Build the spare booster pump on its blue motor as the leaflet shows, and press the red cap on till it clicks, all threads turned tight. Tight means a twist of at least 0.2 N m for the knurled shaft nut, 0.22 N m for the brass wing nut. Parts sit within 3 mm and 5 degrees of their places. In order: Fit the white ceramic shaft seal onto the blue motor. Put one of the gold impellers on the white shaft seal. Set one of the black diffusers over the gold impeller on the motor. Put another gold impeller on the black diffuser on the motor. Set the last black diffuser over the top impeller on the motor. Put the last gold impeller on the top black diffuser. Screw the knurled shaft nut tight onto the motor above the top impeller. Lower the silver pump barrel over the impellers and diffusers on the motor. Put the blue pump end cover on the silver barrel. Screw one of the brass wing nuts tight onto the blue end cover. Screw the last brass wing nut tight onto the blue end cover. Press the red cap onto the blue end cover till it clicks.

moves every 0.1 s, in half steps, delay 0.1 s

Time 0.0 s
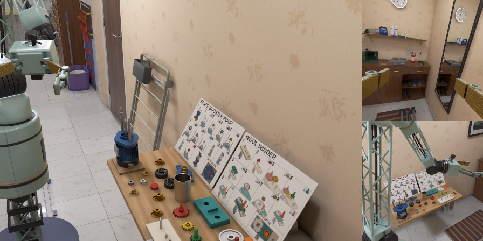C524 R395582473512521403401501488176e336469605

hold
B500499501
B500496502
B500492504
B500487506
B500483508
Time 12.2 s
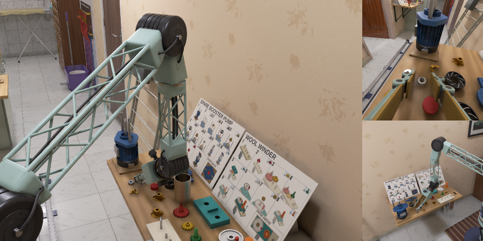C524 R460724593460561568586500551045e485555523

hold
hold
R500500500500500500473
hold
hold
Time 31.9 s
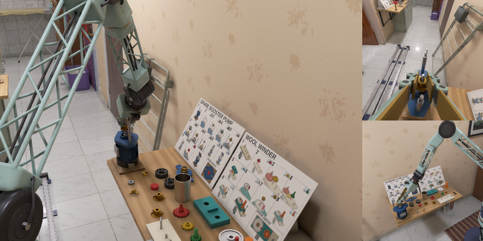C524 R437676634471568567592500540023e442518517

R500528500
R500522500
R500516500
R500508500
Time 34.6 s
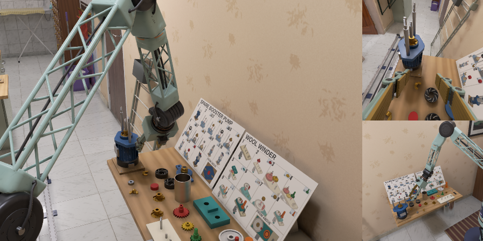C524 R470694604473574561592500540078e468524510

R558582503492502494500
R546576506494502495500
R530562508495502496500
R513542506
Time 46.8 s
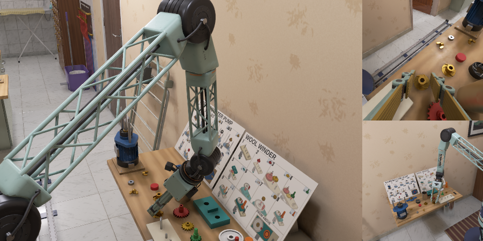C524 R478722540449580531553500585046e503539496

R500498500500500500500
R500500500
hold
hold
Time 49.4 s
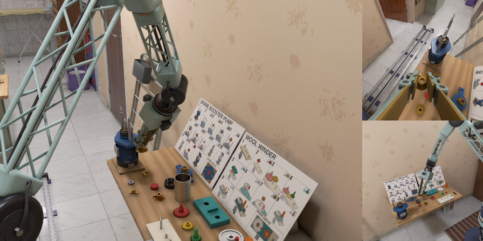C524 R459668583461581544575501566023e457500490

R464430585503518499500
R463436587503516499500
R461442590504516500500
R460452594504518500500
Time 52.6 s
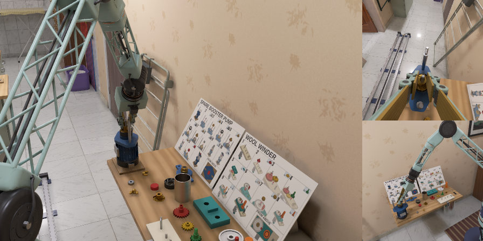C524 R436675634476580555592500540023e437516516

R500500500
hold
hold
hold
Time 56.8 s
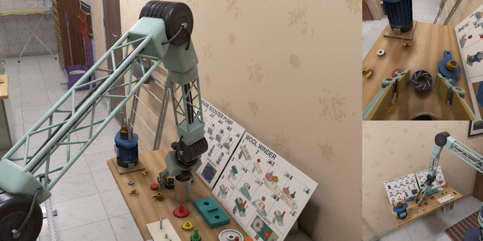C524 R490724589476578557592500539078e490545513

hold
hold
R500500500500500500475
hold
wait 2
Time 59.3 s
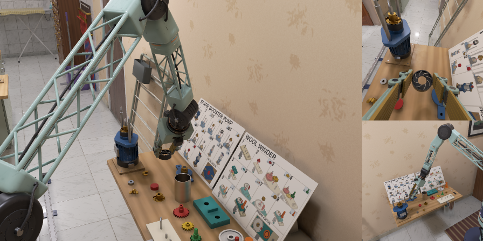C524 R481692609476579556592500539059e470524509

R472416568
R472416568
R468414567
R460416565
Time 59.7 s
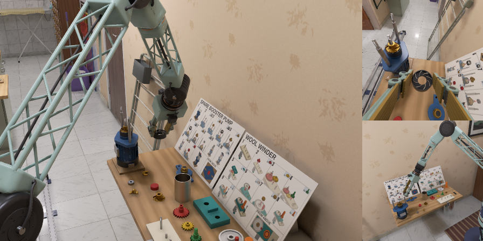C524 R475674624476579556592500539059e460517508

R453420562
R440426556
R427432545
R409454523
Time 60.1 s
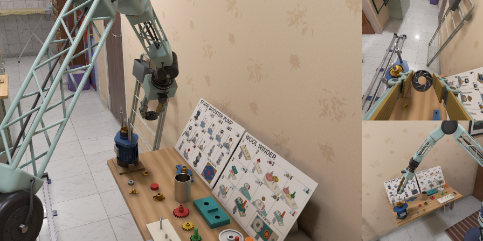C524 R462658635476579556592500539059e449511507

R398476505
R396498490
R405516486
R434528489
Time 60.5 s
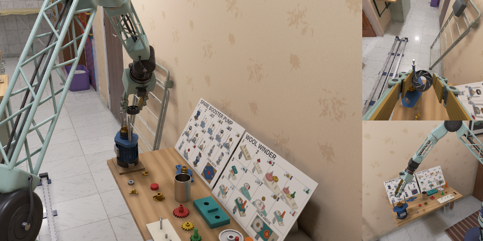C524 R439657634477578558592499538059e437506506

R465532494
R490522497
R498508499
hold
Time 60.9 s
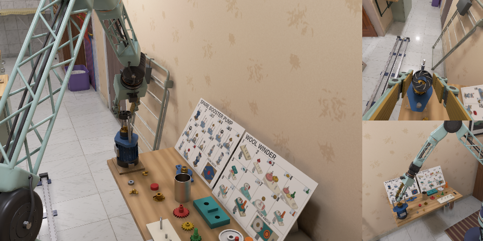C524 R436661634476578557592500539059e435508508

hold
R500516500
R498532499
R499546502
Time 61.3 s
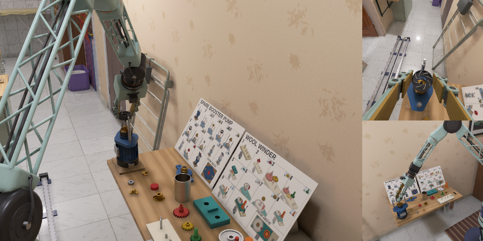C524 R436665634476578557592500539059e436509510

R500550500
R500544500
R500534500
R501526498
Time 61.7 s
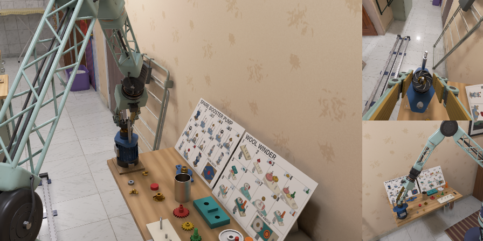C524 R436673634476578557592500539059e437515515

R500520500
R500516500
R500514500
hold
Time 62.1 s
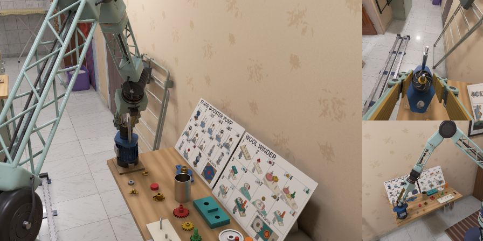C524 R436677634476578557592500539059e438517517

hold
hold
hold
R500502500500500500519
hold
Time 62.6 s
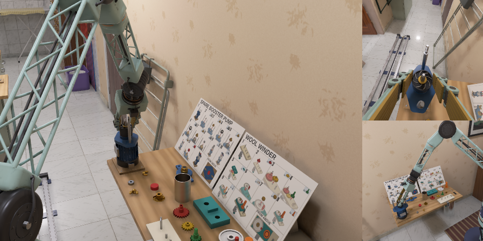C524 R436677634476578557592500539059e438517517

hold
hold
hold
hold
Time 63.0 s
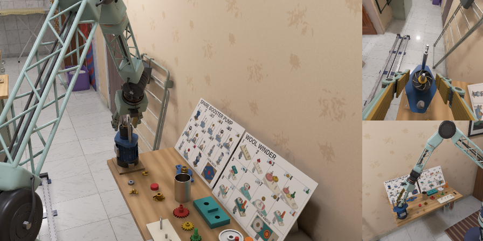C524 R436677634476578557592500539078e438517517

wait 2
R509488482498500499500
R518478462498502499500
R534482434498504499500
R547500416496508498468
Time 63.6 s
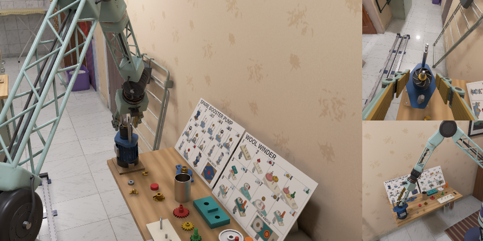C524 R440674626477579557593499538078e439512512

R554520406494510499500
R554530406492510498500
R555544409492510498500
R553548408490510497500
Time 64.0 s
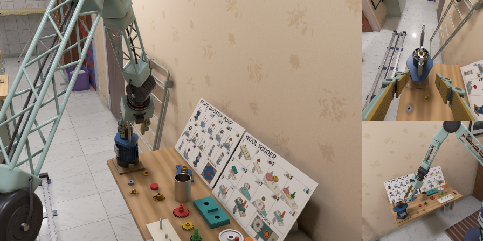C524 R450679609482580557595499531078e446509505

R553550408490510497500
R552552410490510497500
R552552410490510497500
R551552411490510497500
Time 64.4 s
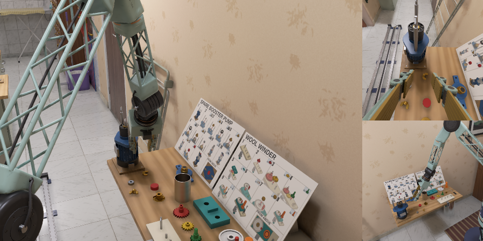C524 R462689590487583555597500524046e455510503

R551554411490512497500
R550558413489512499500
R546558422492510498500
R543558434492508498500
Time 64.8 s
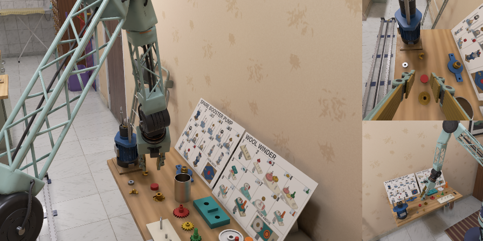C524 R474702570492585551599500516046e466515502

R528552456494506499500
R516540476495504497500
R506524492
hold
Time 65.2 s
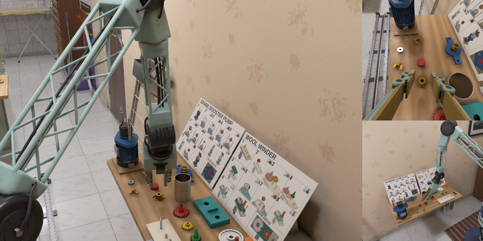C524 R478710563493587550599500513046e472521505

R500500500
hold
R500504500
R500518504
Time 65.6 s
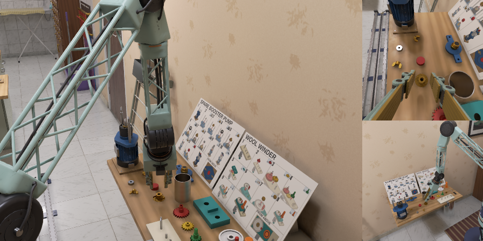C524 R478710563494587549599499513046e472521505

R501534507
R500546509500502500500
R500546509
R498536508
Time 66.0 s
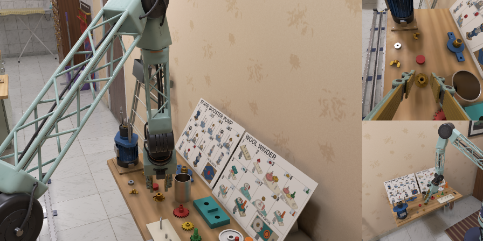C524 R478719565494587549599500512046e474528511

R500520504
R499508502
R500502500500500500500
hold
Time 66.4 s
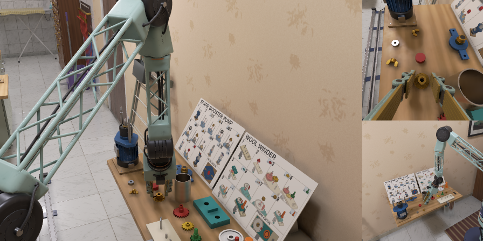C524 R478722566494587549599500512046e475531513

hold
R500500500500500500468
hold
hold
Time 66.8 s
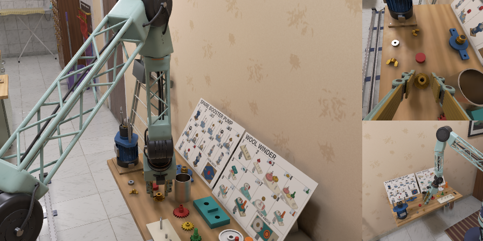C524 R478722566494587549599500512036e475531512

hold
hold
hold
hold
R500500500500500500492
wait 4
R498480508500498500500
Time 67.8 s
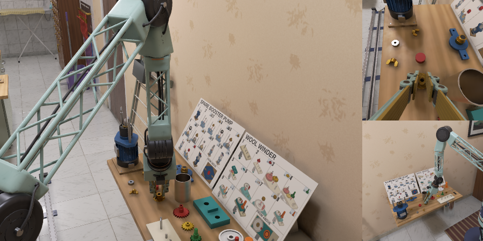C524 R478722566494587549599500512020e475531512

R498458519500496500500
R494436535500490500500
R493426552500484500500
R494424559499484502500
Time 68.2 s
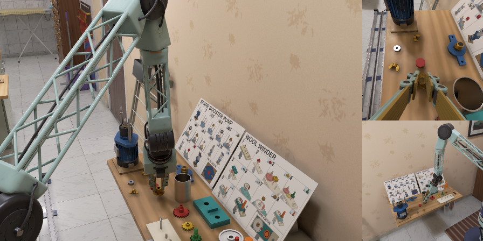C524 R477712571492587549599499517020e469522508

R495428557499484502500
R495436557502484501500
R493438556502484501500
R492438558504484502500
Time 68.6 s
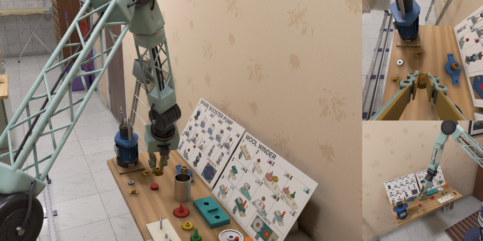C524 R476697583487588546596500529020e463514503

R491436560502484501500
R493436561502484501500
R493432565502482501500
R491426571504480502500
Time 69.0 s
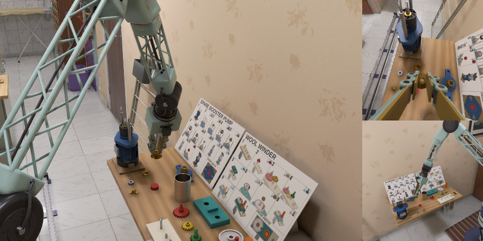C524 R474684596481588544592500540020e459511502

R487424574502480501500
R484424575502480501500
R479426576504478502500
R470428577504476502500
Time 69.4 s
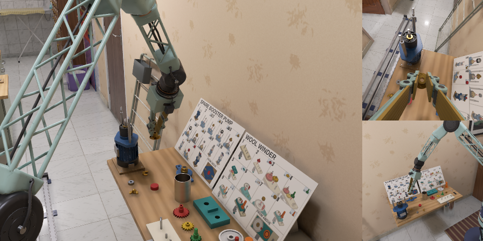C524 R471667612474588540584500554020e455510503

R456436574504476502500
R439444566504476502500
R421460558505476503500
R406478544505478503500
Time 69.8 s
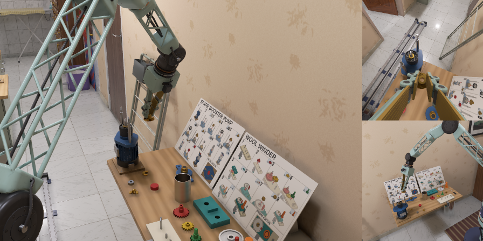C524 R458653628467588533572501570020e450513509

R400498532505480503500
R402514524504482502500
R422524518501484503500
R453530511501490503500
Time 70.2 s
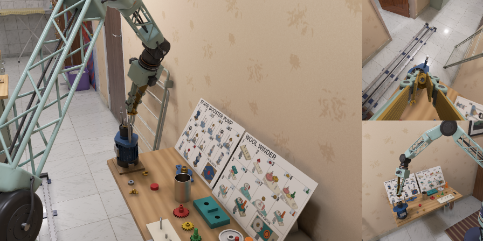C524 R439655634463588530562500579020e441516515

R480524504
hold
hold
hold
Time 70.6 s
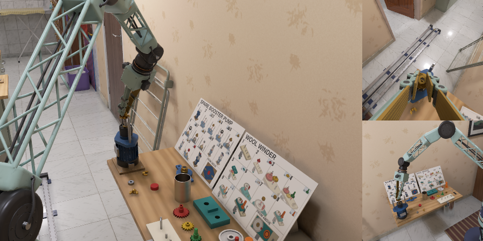C524 R436659634461587530560500580020e441518516

R500500500
R500508500
R502518501
R502526501
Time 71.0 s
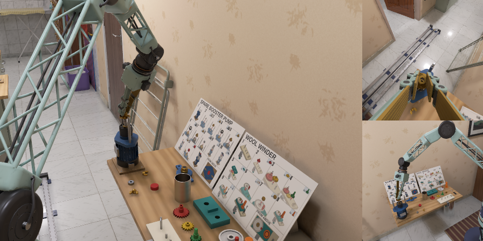C524 R436660634461587530560500580020e441518517

R502524501
R500520500
R500518500
R500520500
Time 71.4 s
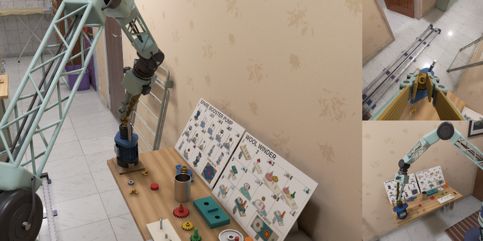C524 R437665635461587530560500580020e442521519

R501522498
R500522500
R500518500
R500510500
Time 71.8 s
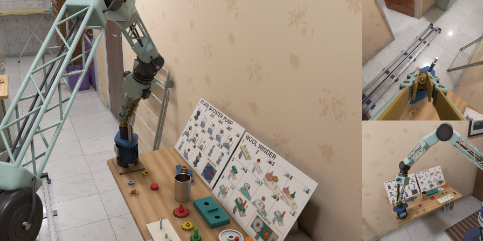C524 R436669634461587530560500580020e442523521

R500504500500498500500
hold
hold
R500502500500500500526
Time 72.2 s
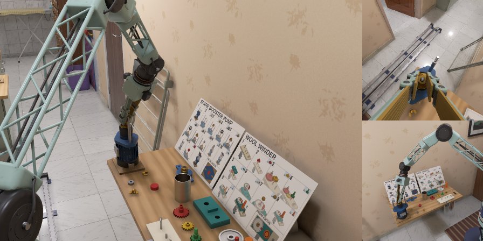C524 R436670634461587530560500580020e442523521

hold
hold
hold
hold
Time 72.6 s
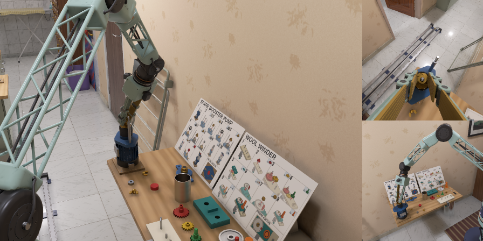C524 R436670634461587529560500580046e442523521

hold
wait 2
R504482491
R506466478499498497500
R490456455502490492500
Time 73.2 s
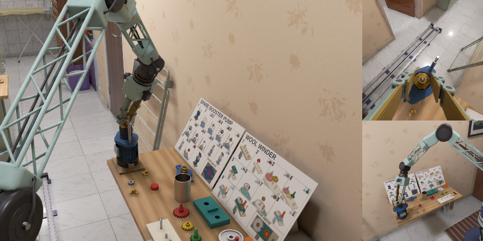C524 R437668633461587529559500580046e442520519

R467464440502482487500
R446482428501476483500
R436500425501470480500
R444522427499462475500
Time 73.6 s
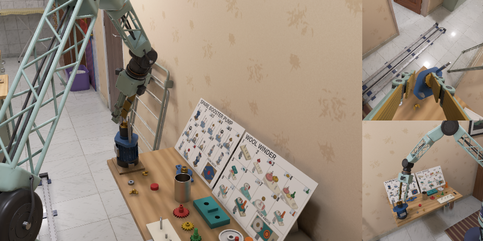C524 R429662620466590527548492588046e433508509

R464538427498456472500
R495554436496450471500
R525566443494446471500
R547574454492444470500
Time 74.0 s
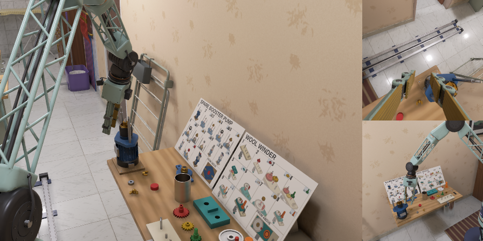C524 R426673604478596517509484598046e427507509

R558578461490444471500
R563580466489446472500
R559586469490450475500
R548584474492460480500
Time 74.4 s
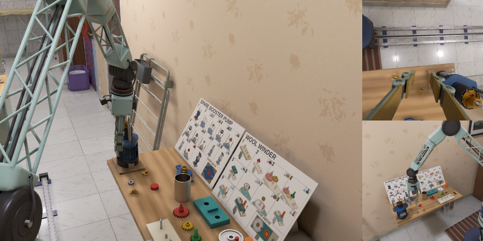C524 R438690597491599506468492594046e430515517

R538584481493468483500
R529586485493478488500
R519582489495486491500
R512566494499492493500
